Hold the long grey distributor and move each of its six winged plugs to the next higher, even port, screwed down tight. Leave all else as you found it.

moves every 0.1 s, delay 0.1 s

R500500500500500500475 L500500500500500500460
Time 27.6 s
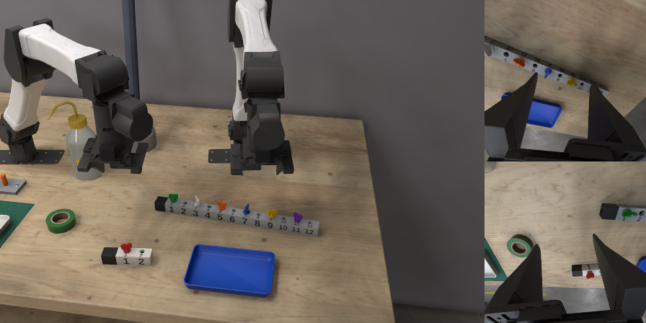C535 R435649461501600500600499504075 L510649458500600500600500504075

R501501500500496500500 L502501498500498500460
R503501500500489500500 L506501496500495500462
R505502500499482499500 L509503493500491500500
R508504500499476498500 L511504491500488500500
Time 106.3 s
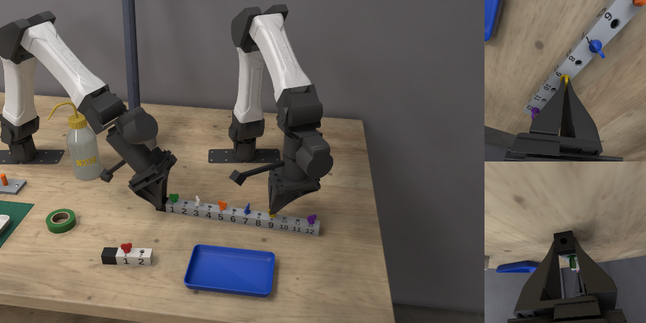C535 R457670462565575487520500598025 L518667446498600498467501594002

L500501500500499500500
hold
L500501500500504500530
L501500500500525499500
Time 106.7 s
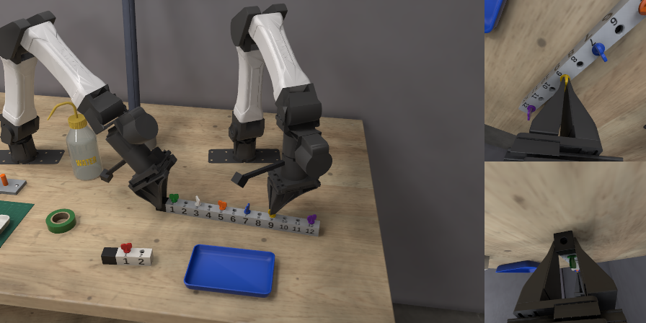C535 R457670462565575487520500598025 L518667446498600498466501594009

L502500500499548499500
L502500499498563499500
L501500500499568499500
L500500500499570499500
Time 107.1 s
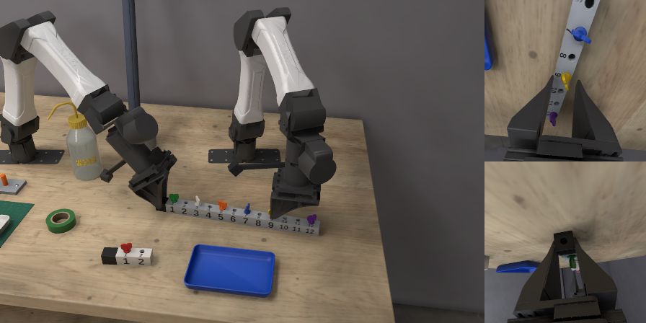C535 R457670462565575487520500598025 L518667446498600498536503593032

L499501500499569499500
L499501500498569499500
L499501500498569499500
L499500500499570499500
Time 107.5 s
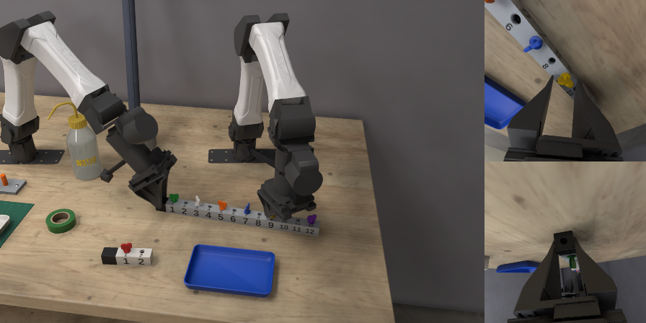C535 R457670462565575487520500598025 L518668446497600498595503530032

L499500500499570499500
L499501499498570499500
L499501500498569499500
L500501501498568499500
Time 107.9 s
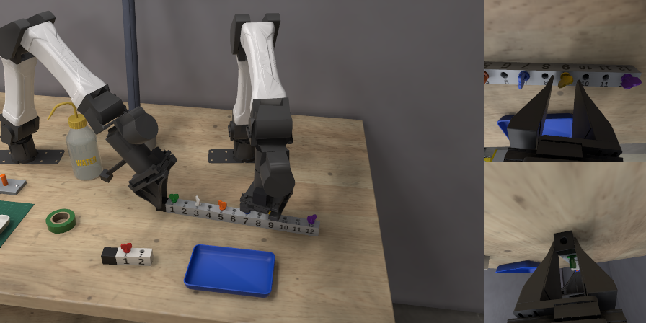C535 R457670462565575487520500598025 L518668446497600499583501444032

L501500501498565499500
L501500501499545499500
hold
L500500500500505500500
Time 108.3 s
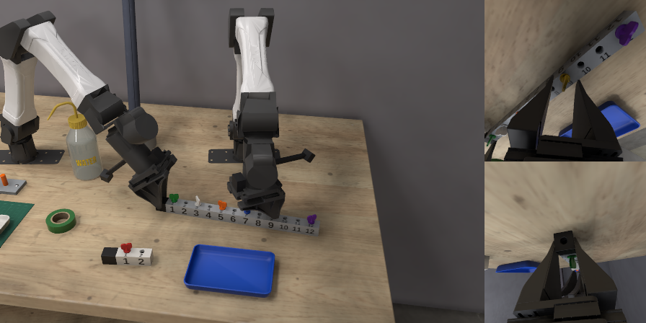C535 R457670462565575487520500598025 L518668447497600499536500407032

hold
L500500499499500500468
L500500499500498500500
L500500500500493500500
L500499499501473500500
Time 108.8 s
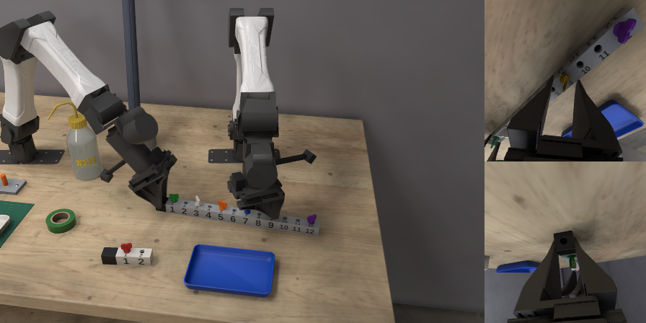C535 R457670462565575487520500598025 L518668446497600499537500407032

L499500499501451500500
L499500499501436501500
L500500499502432501500
L500500499502432501500
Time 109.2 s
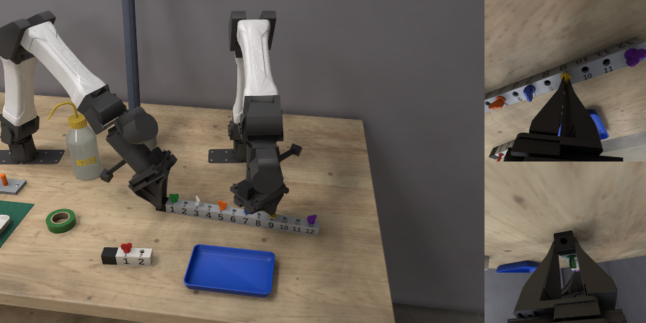C535 R457670462565575487520500598025 L518668446497600498584501446002

L501500499502431501500
L501500499501432501500
L501500500502432501500
L501500500502432501500
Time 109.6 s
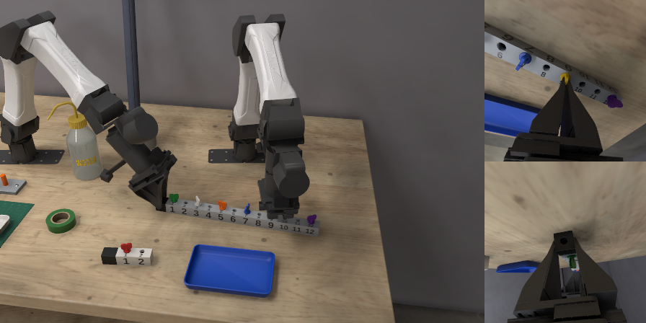C535 R457670462565575487520500598025 L518668446498600498595503531002

L501500500502431501500
L501500501501431502500
L500500501501431502500
L499501500502432501500
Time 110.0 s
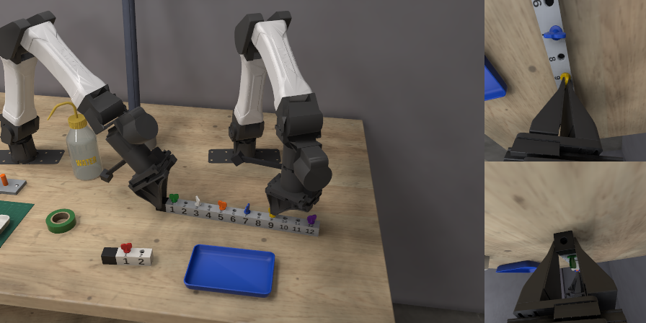C535 R457670462565575487520500598025 L518667446498600498536503593002

L499501500502436501500
L499501500501456501500
L499501499500479501500
hold
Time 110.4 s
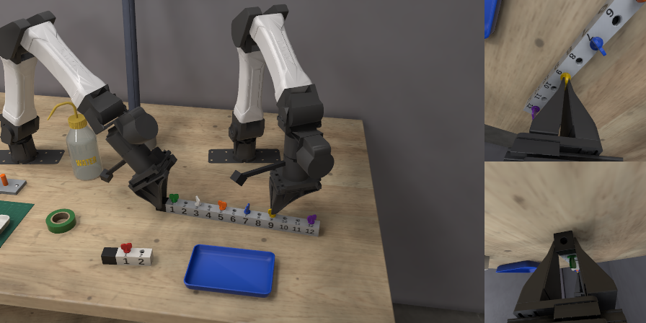C535 R457670462565575487520500598025 L518667446498600498468501595002

hold
L499501499499524500530
L500500499498549500500
L500500499498566500500
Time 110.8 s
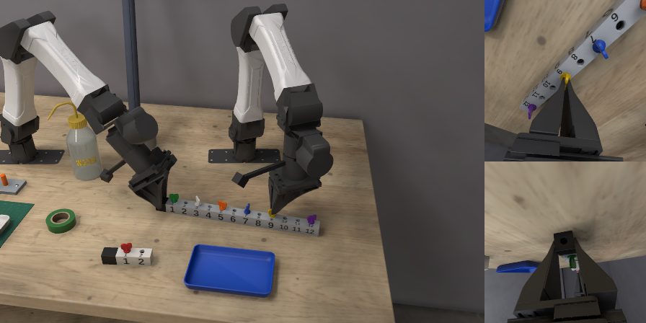C535 R457670462565575487520500598025 L518668446498600499482501598021

L500500499498569499500
L499500499499570499500
L499501499499570499500
L499501500499569499500
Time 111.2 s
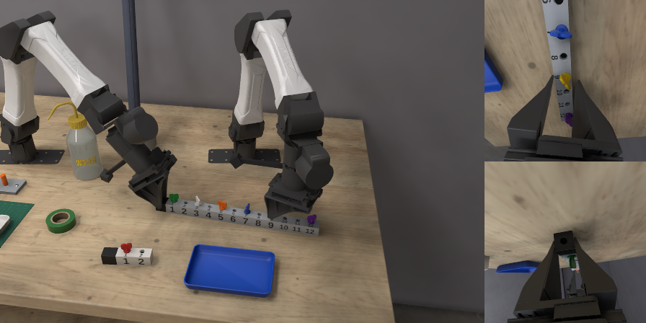C535 R457670462565575487520500598025 L518667446498600498566503575032

L498501500498568499500
L498501500498569499500
L499501500499569499500
L499500500499569499500
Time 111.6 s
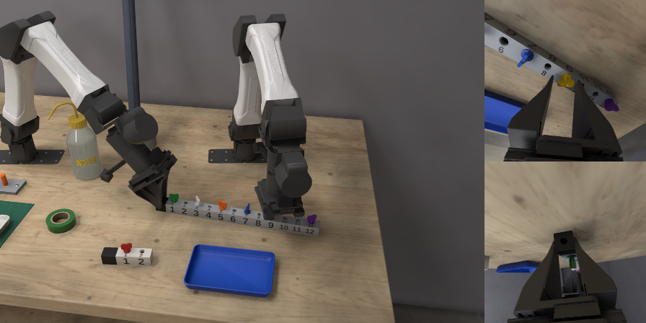C535 R457670462565575487520500598025 L518668446498600498600502497032

L499500500498570499500
L500500501498570499500
L501500501498566499500
L501500500499544500500
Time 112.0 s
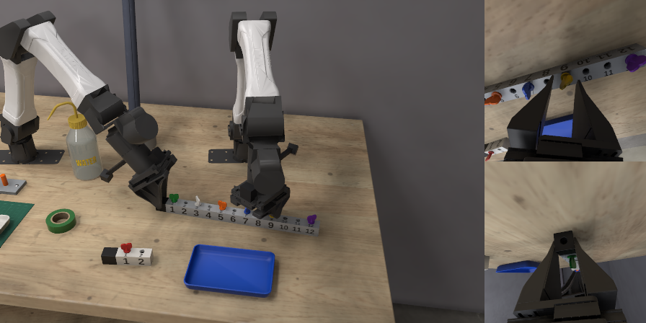C535 R457670462565575487520500598025 L517668446497600499560500420032

L500500500500521500500
hold
hold
L500500500500498500468
